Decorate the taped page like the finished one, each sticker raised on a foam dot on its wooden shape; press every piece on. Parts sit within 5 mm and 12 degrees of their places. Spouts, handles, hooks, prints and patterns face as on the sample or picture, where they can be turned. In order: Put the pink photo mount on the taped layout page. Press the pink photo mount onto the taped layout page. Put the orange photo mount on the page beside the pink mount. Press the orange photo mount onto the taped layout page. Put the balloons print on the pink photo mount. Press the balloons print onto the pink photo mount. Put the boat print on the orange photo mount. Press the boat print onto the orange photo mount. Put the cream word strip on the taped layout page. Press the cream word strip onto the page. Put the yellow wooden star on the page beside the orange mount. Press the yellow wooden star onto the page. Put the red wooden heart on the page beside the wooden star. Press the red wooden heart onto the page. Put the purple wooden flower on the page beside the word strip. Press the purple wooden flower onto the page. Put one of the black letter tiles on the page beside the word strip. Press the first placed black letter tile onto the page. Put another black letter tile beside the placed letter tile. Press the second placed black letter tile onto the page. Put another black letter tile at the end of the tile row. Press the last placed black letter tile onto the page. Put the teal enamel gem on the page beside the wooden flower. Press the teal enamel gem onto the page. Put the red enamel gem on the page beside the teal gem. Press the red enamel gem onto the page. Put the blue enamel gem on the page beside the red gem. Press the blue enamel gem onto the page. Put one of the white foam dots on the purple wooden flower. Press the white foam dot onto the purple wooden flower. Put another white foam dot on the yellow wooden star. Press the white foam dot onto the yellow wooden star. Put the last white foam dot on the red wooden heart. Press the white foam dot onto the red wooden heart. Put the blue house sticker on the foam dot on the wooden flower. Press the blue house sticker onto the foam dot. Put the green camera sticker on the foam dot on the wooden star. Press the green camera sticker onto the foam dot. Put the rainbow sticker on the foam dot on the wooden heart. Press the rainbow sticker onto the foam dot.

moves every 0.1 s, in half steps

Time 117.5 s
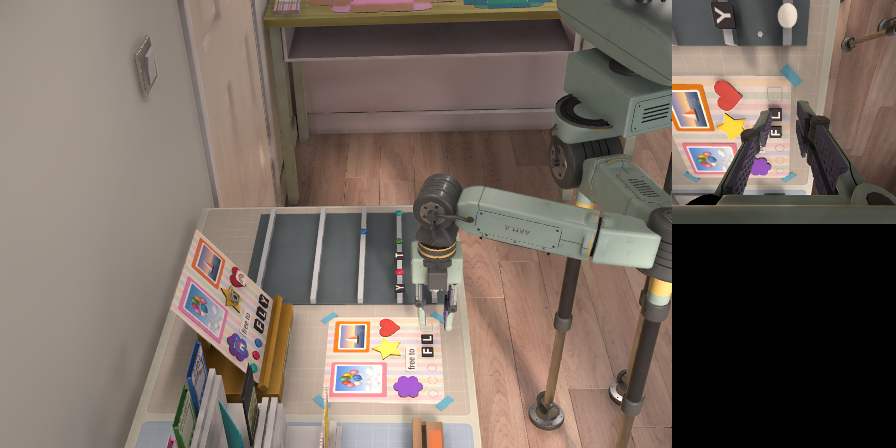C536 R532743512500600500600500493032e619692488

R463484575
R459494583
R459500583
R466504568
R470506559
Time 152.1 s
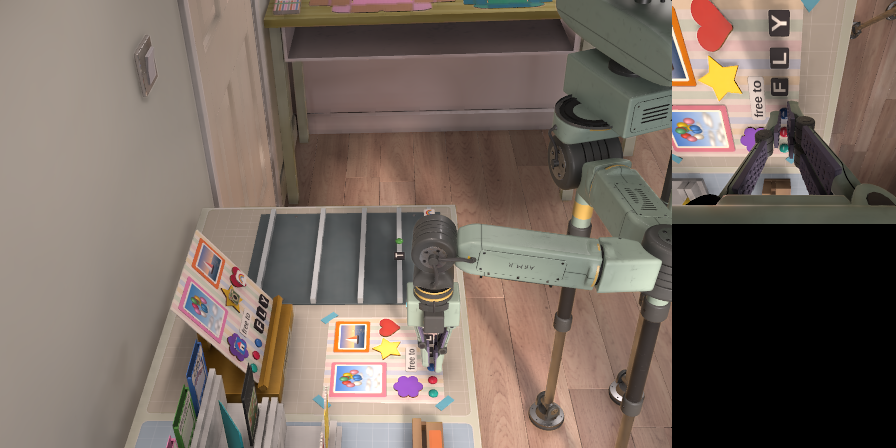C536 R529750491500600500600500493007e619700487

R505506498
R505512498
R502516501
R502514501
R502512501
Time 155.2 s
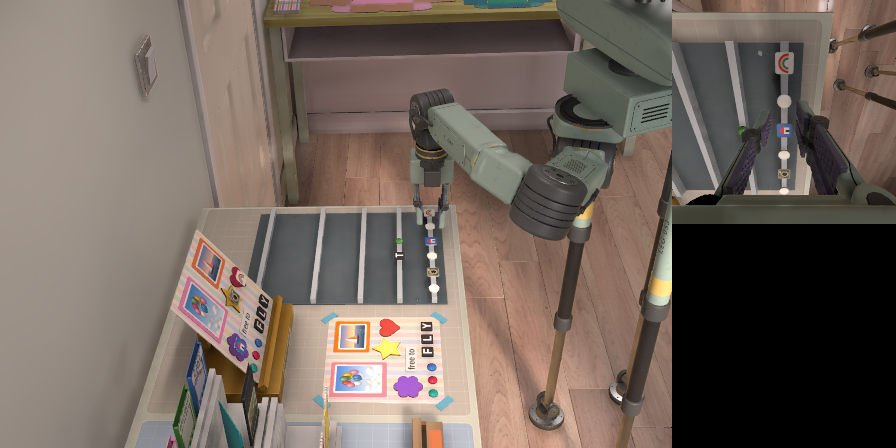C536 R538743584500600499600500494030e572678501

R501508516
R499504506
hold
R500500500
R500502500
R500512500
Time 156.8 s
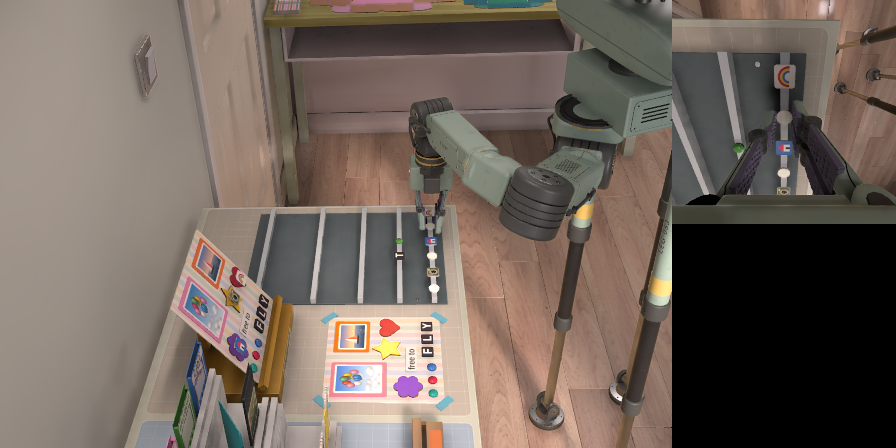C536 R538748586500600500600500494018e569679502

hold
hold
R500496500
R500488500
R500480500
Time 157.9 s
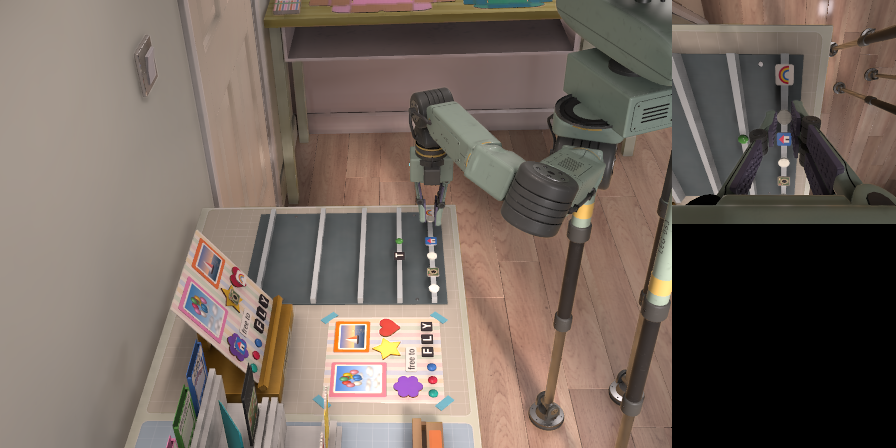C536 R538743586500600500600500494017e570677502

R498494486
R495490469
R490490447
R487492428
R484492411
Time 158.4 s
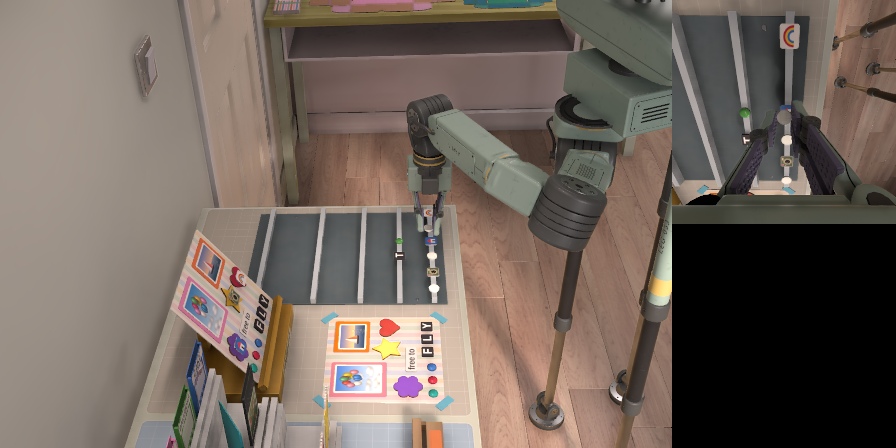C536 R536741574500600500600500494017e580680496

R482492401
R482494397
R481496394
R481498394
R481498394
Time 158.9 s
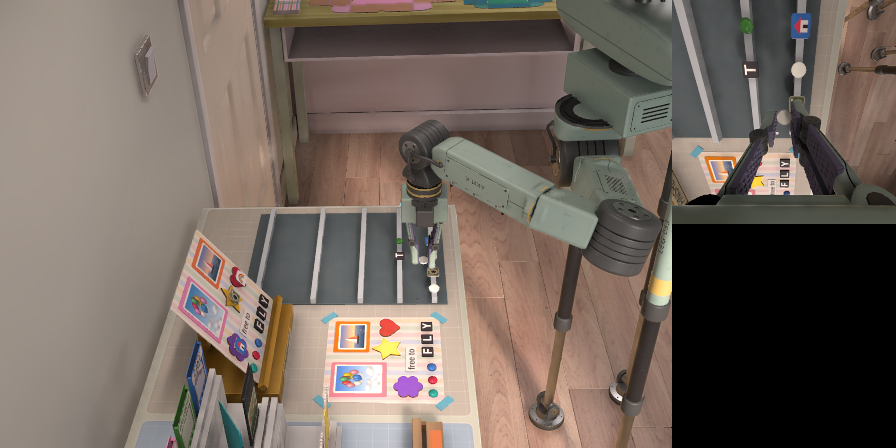C536 R531740546500600501600500494017e599688489

R480500396
R481500394
R481500394
R482502397
R481504399
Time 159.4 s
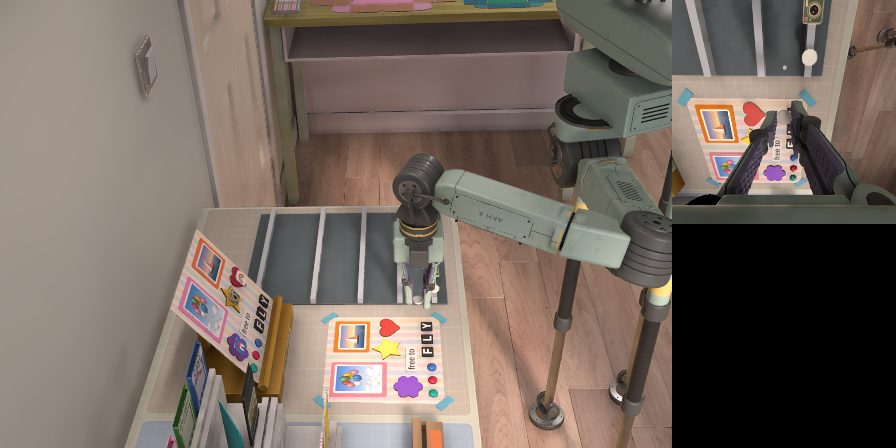C536 R526740518500600501600500494017e609693488

R480504396
R480504396
R480506396
R479510402
R482514410
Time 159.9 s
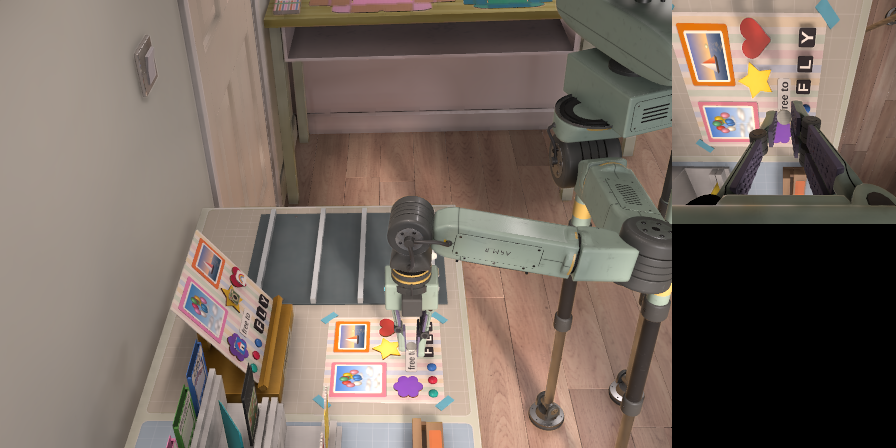C536 R520742491500600501600500494017e610696487

R485522429
R489530448
R492532470
R495528487
R497522496
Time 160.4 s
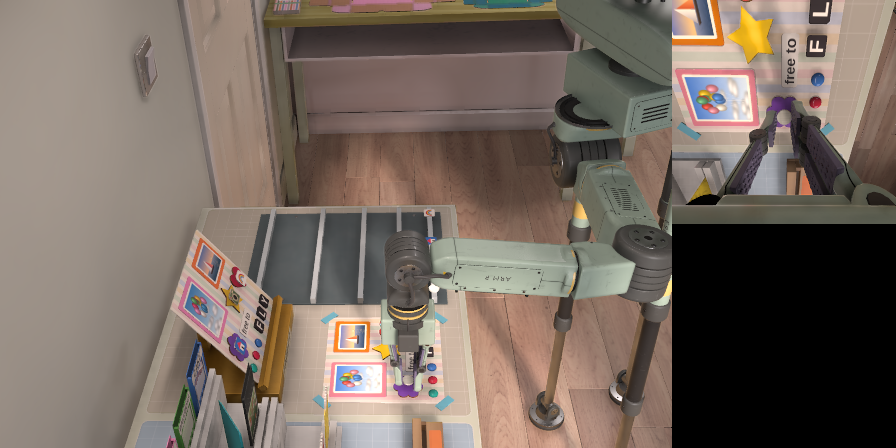C536 R518749481500600500600500494017e608699487

R498516499
R500512500
R500508500
hold
hold
hold
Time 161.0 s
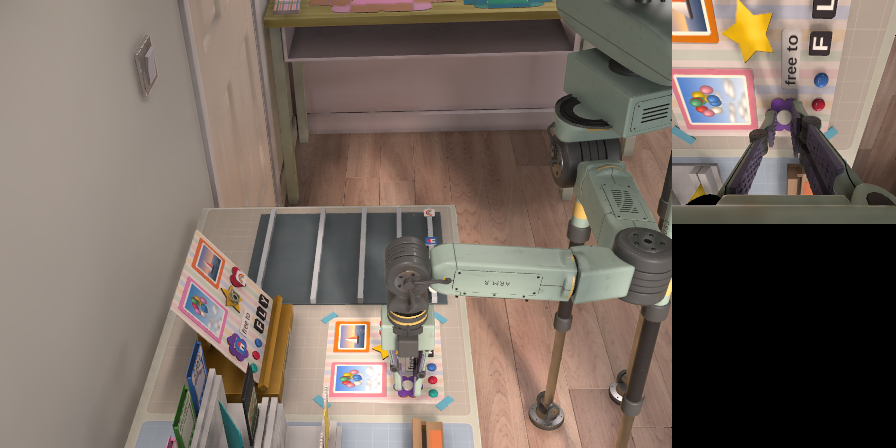C536 R518752481500600500600500494017e608701487

R500500500500500500508
hold
hold
hold
R500496500
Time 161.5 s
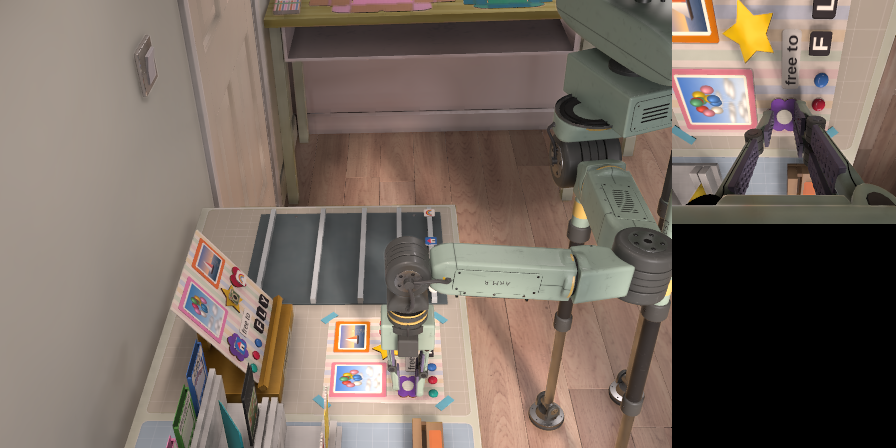C536 R518751481500600500600500494025e608700487

R500488500
R500486500500500500483
R500492500
hold
hold
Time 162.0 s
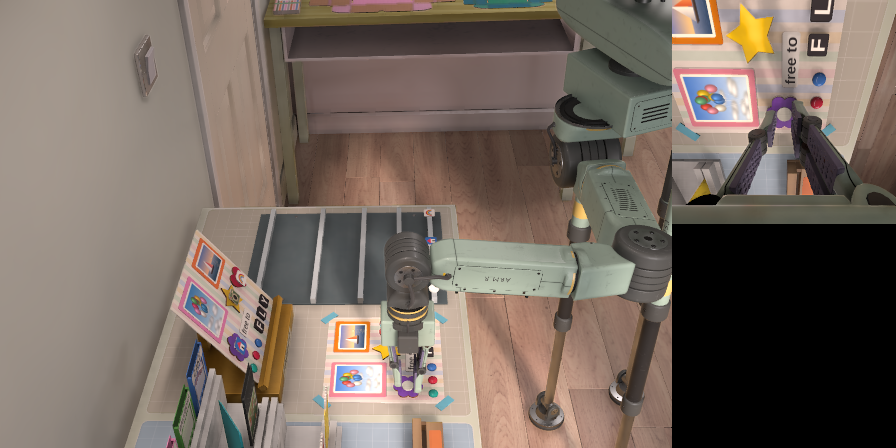C536 R518749481500600500600500494011e608699487

hold
hold
R500502500
R500506500
R502512501
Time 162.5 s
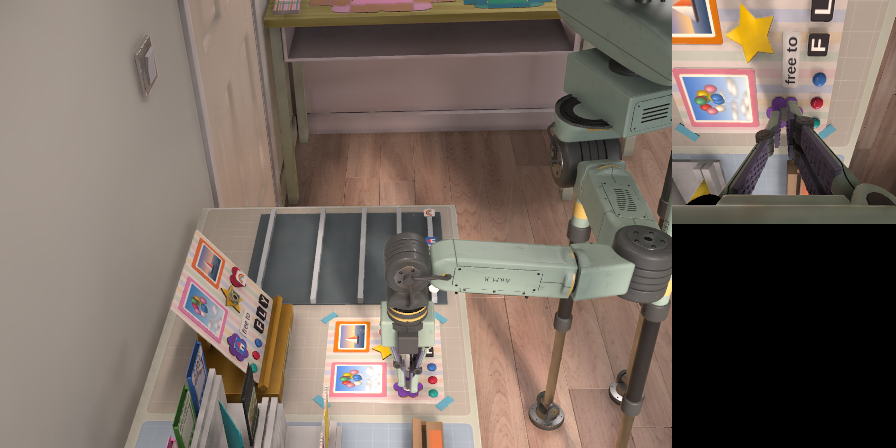C536 R518750481500600500600500494006e608700487

R502518501
R500514500
hold
hold
R500502500
R500492500
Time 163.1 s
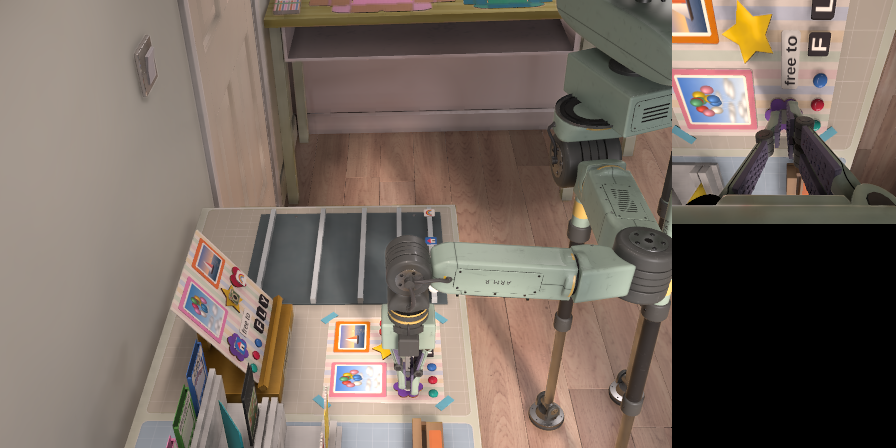C536 R519751481500600500600500494006e608700487

R501480503
R503470508500500500524
R507464523
R511462543
R518468570
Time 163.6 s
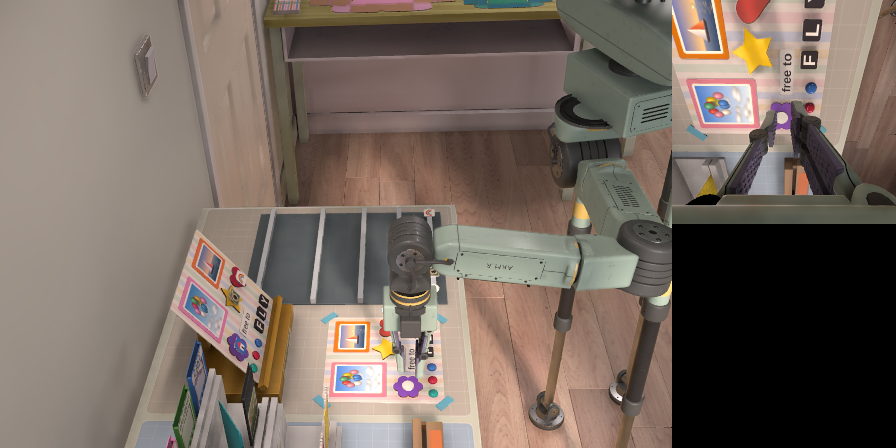C536 R520744486500600500600500494021e610696487

R525478589
R529490598
R529496599
R528500601
R527502599
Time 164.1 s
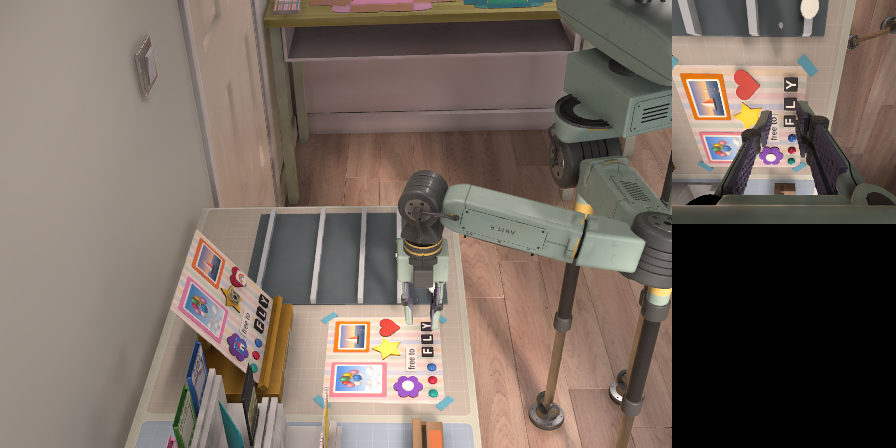C536 R527741511500600499600500494030e614693488

R527502594
R526504591
R523508579
R518510566
R511512547
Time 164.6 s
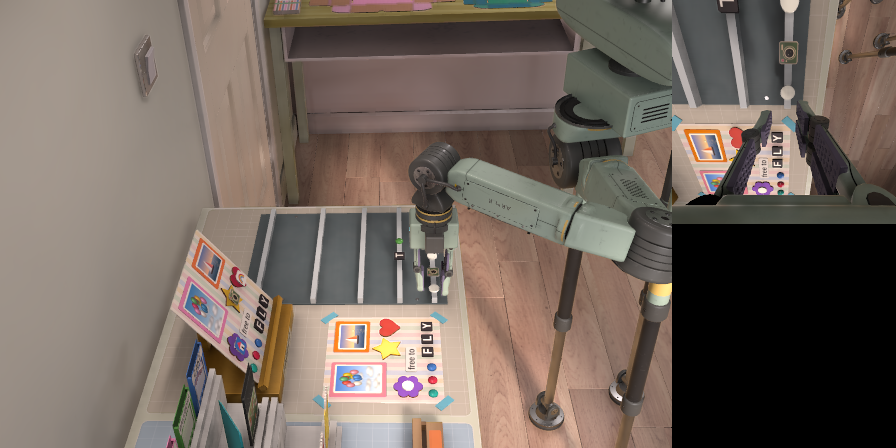C536 R534742533500600499600500494030e612691488

R507514532
R503510517
hold
R500500500
hold
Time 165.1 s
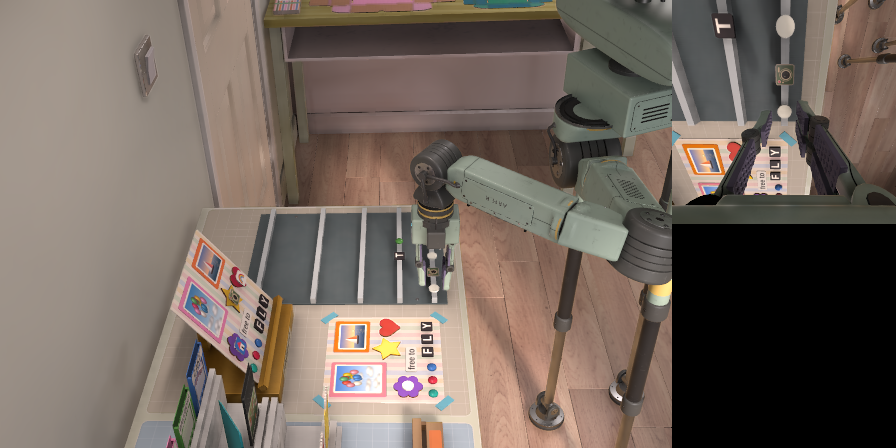C536 R535744537500600500600500494030e610692488

R500502500
R500512500
R500524500
R500524500
R500514500
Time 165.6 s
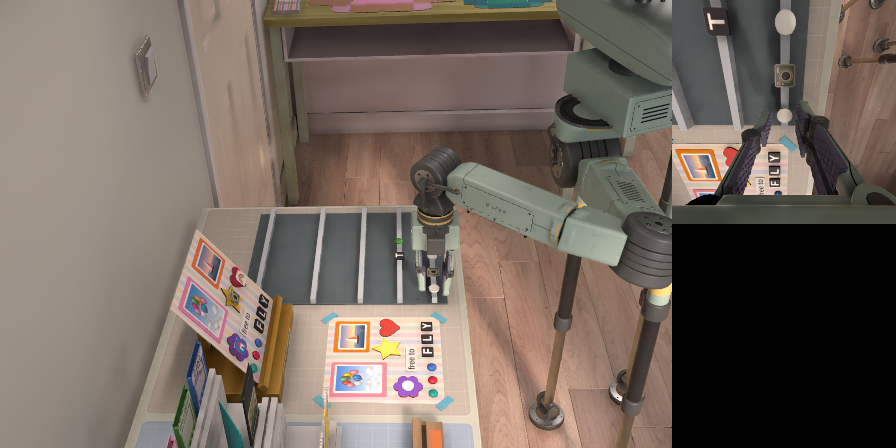C536 R535748538500600500600500494030e610694488

R500506500
hold
hold
R500500500500500500484
hold
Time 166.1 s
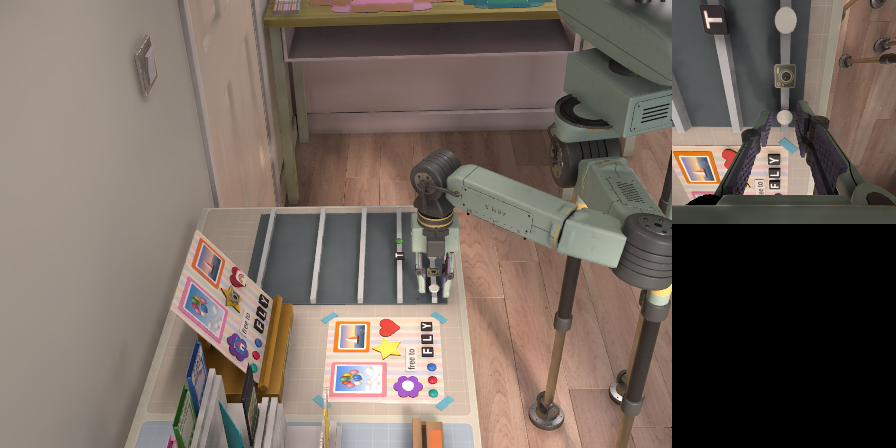C536 R535749538500600500600500494030e610694488

hold
hold
hold
hold
R500498500
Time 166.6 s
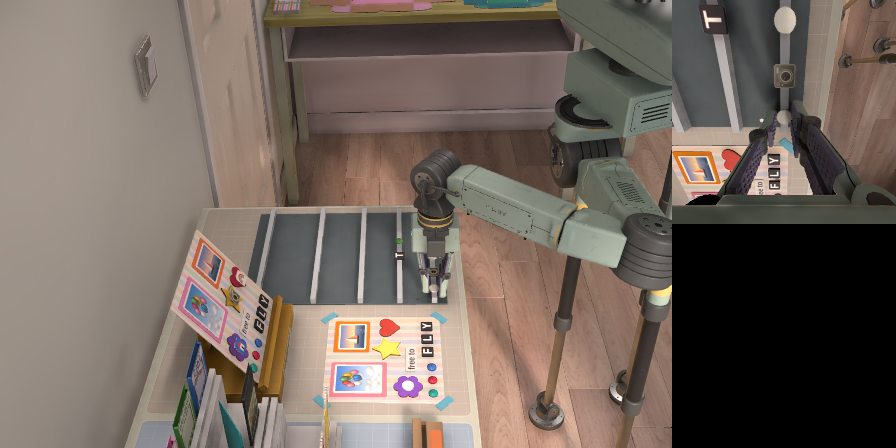C536 R535749537500600500600500494017e610694488

R500492500
R500484500
R500478500
R500476500
R500484500
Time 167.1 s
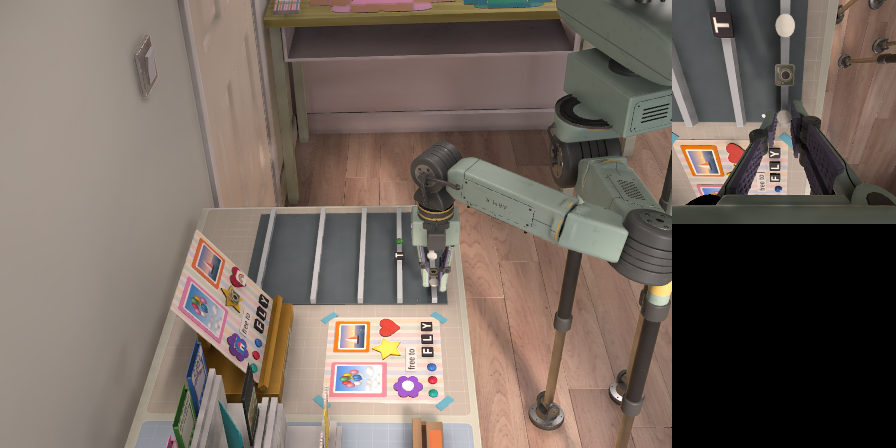C536 R535744538500600500600500494017e611692488

R500494500
hold
hold
R491494487
R480490471
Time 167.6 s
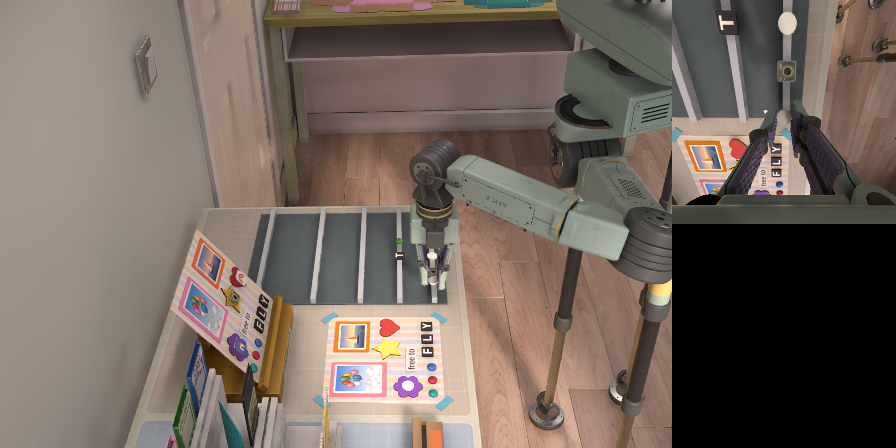C536 R534743536500600500600500494017e610691488

R467490452
R456492438
R446496422
R439500412
R439506412
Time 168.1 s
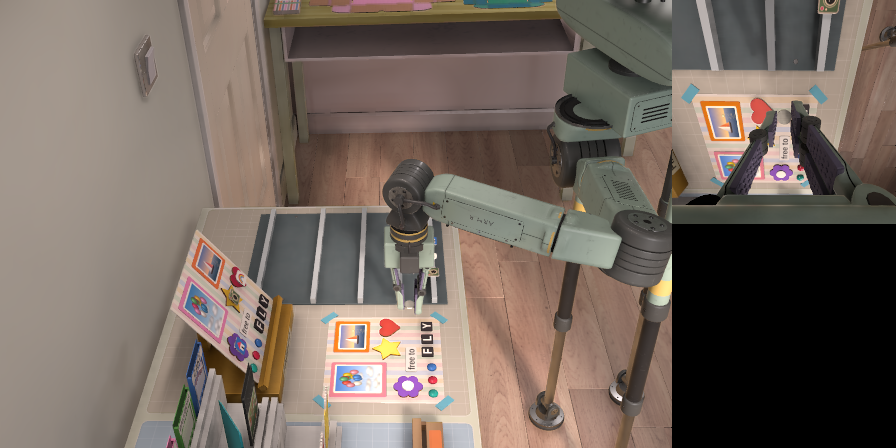C536 R521741517500600501600500494017e606693488

R446512422
R455522435
R467530453
R480530473
R491528487
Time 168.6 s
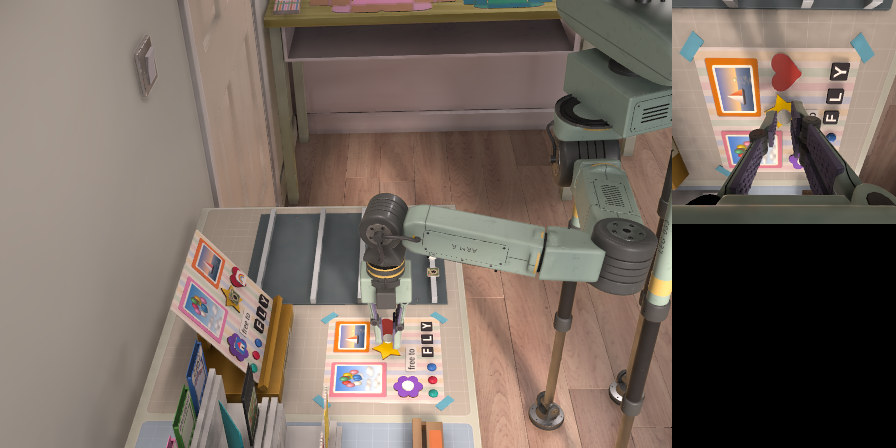C536 R511748504501600501600500494017e600696488

R497522496
R500516500
R500512500
R500508500
R500504500
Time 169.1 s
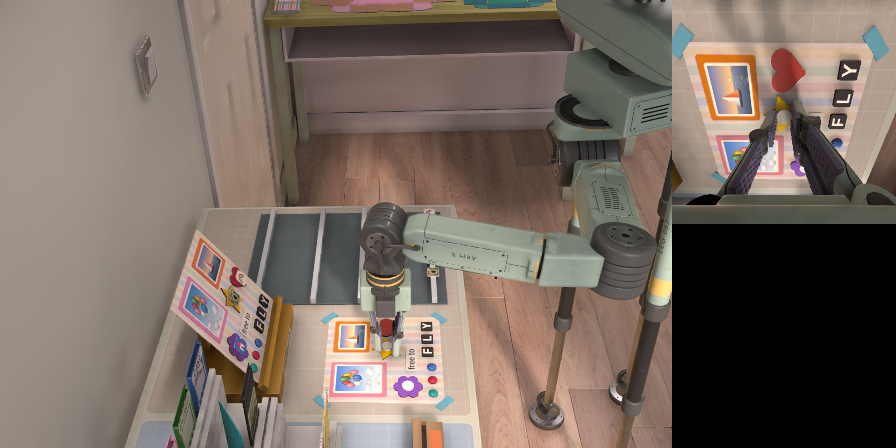C536 R511751503500600500600500494017e600698488

hold
hold
R500500500500500500508
hold
hold
hold
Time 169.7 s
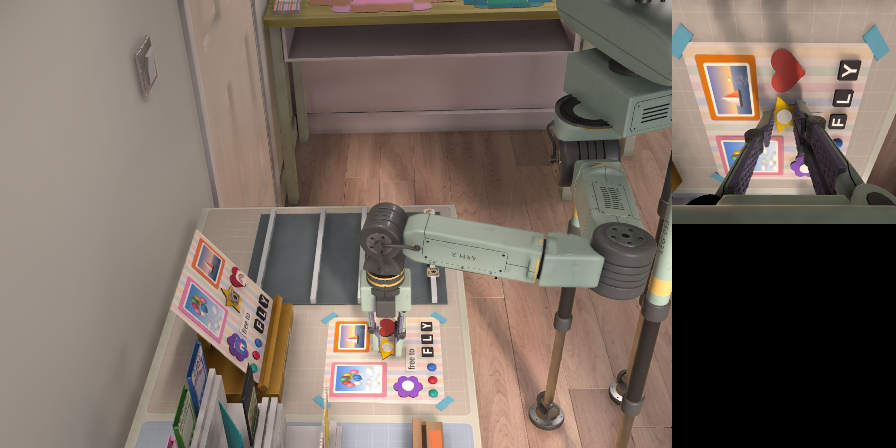C536 R511751503500600500600500494025e600698488

R500496500
R500488500
R500486500500500500483
hold
R500498500
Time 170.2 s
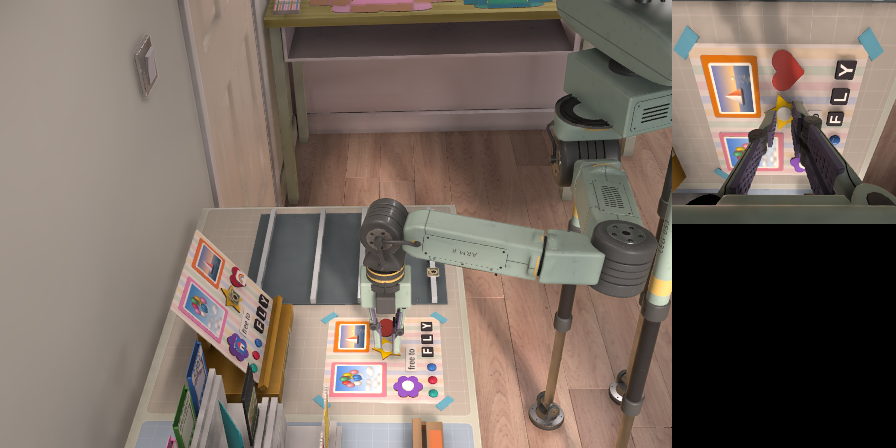C536 R511749503500600500600500494015e600697488

hold
hold
hold
R500504500
R502508501
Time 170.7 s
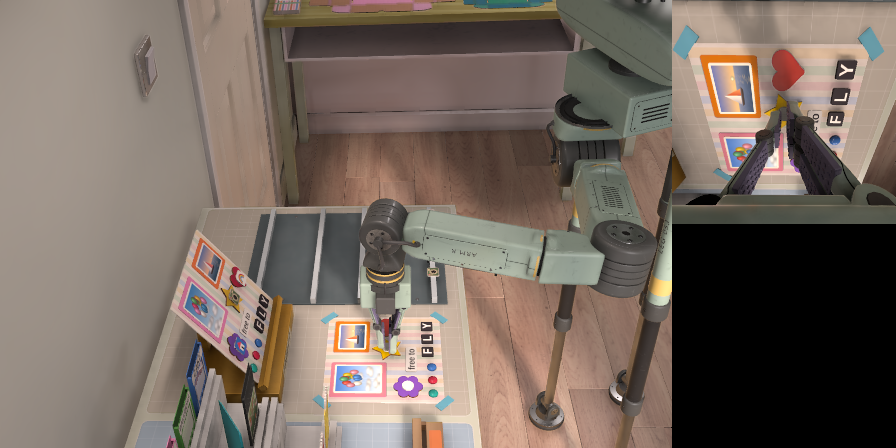C536 R511750503500600500600500494006e600697488

R502512501
R501516498
R500514500
hold
hold
R500502500
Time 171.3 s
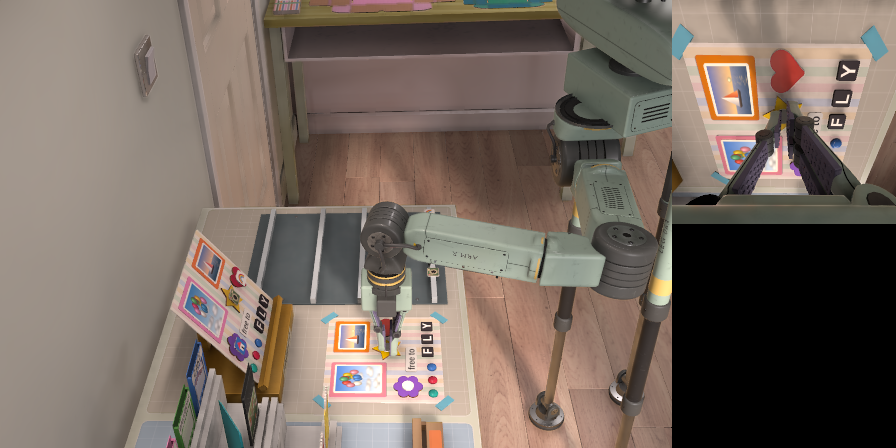C536 R511751503500600500600500494006e600698488

R500492500
R501480503
R503468508500500500524
R511462525
R520462547
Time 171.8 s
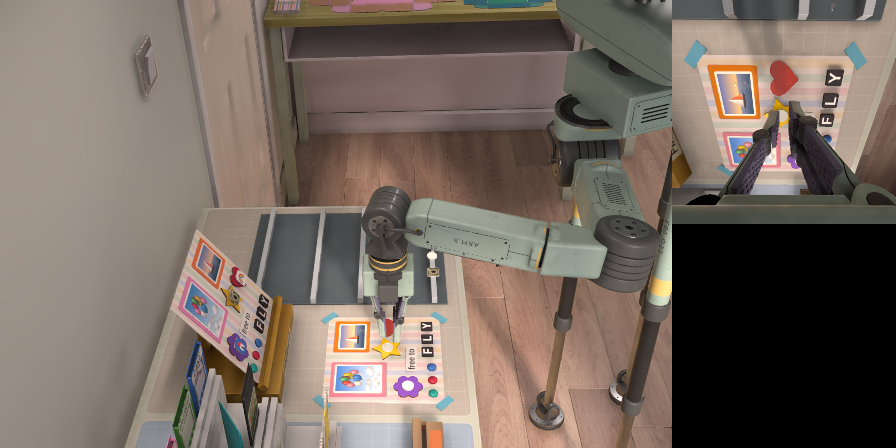C536 R513744507500600500600500494015e600695488

R531470572
R539480591
R542490599
R541496601
R542500604
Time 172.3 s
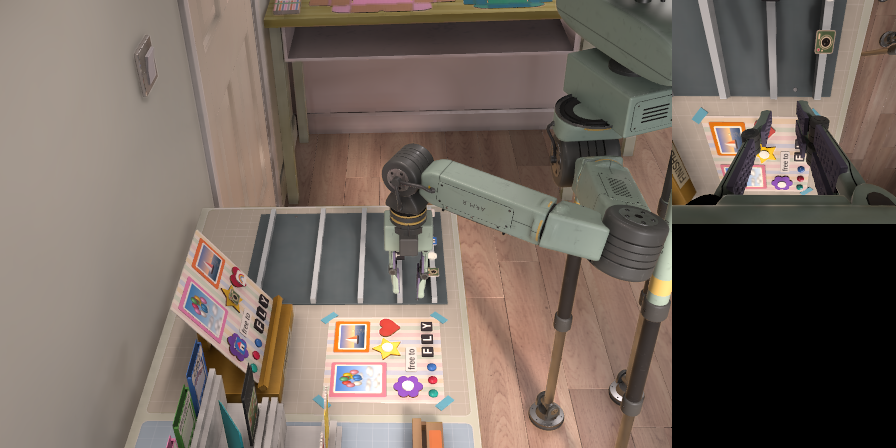C536 R523740532500600499600500494030e603690489

R543502602
R544504600
R541504596
R533506581
R528510568
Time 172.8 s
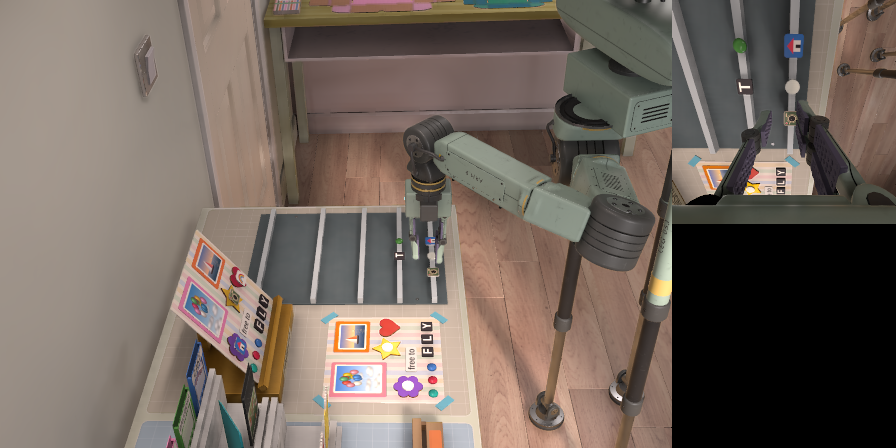C536 R534742556500600499600500494030e597686490

R519514549
R513514535
R508510517
hold
R500500500
hold
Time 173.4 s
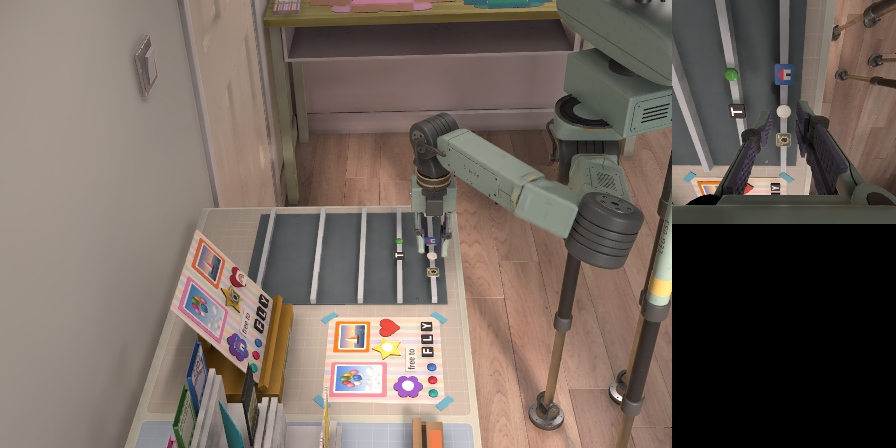C536 R537744562500600500600500494030e593686491

R500502500
R500514500
R500524500
R500522500
R500514500
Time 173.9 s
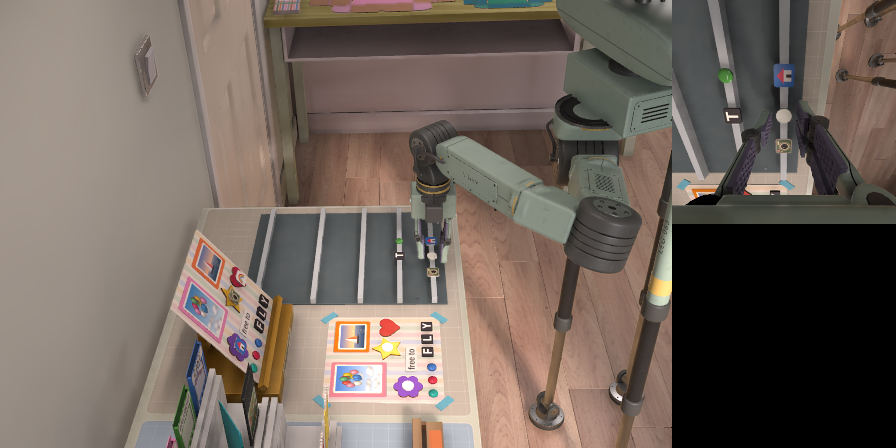C536 R537748562500600500600500494030e593687491

hold
hold
R500500500500500500484
hold
hold
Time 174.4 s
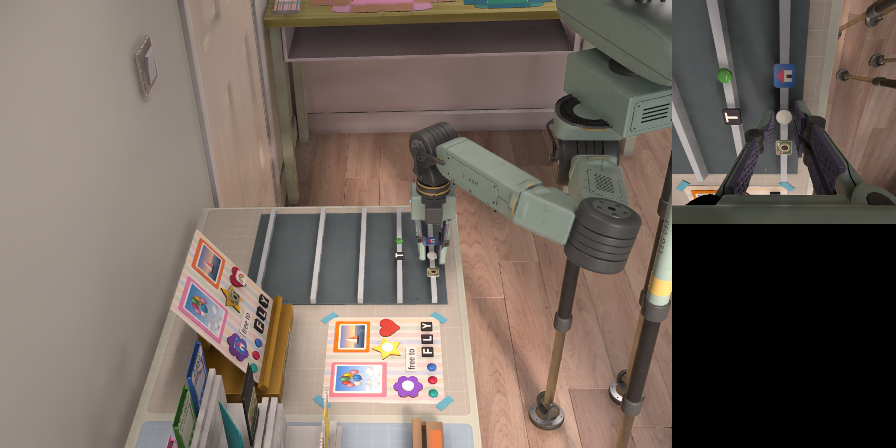C536 R537748562500600500600500494021e593688491

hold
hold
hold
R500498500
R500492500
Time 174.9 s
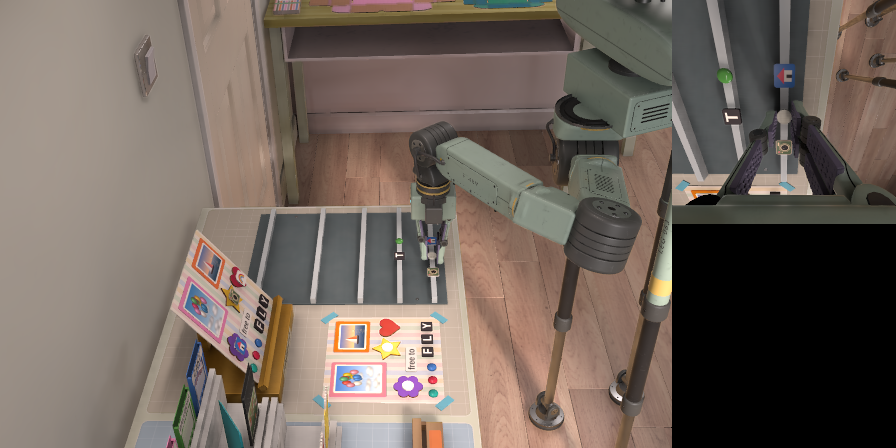C536 R537748562500600500600500494017e593688491

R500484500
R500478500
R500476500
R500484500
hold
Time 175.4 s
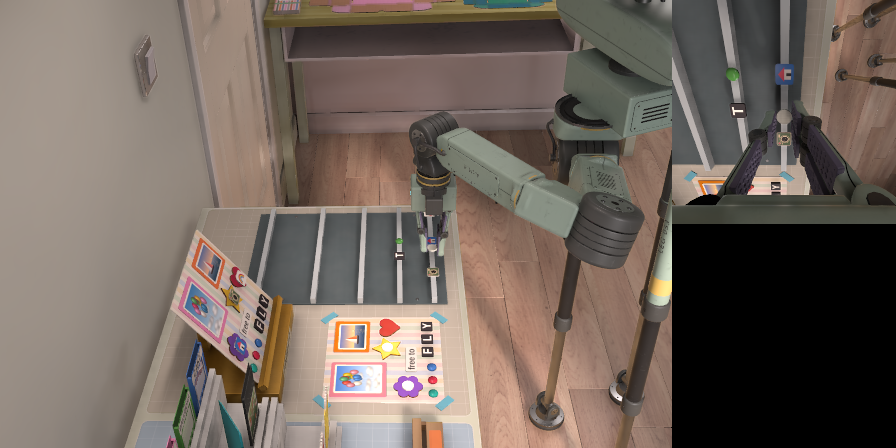C536 R537743562500600500600500494018e593686491

hold
hold
R493494488
R485490471
R475490451
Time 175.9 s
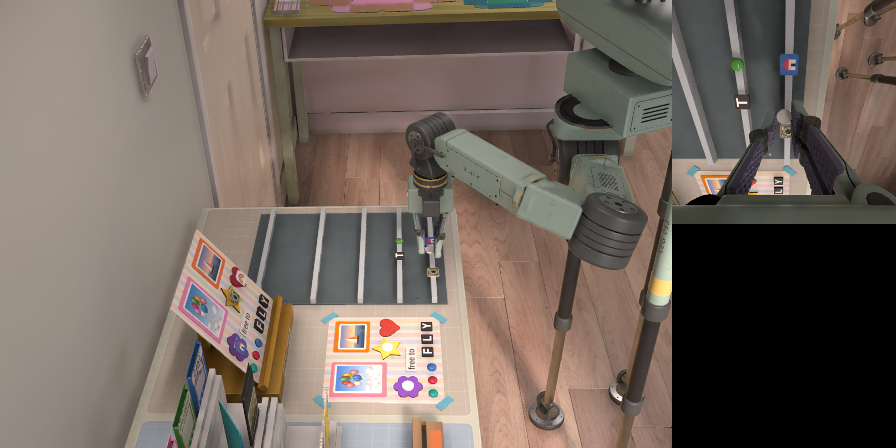C536 R535742558500600500600500494017e594686491

R467492434
R458494419
R456496411
R452500405
R452502405
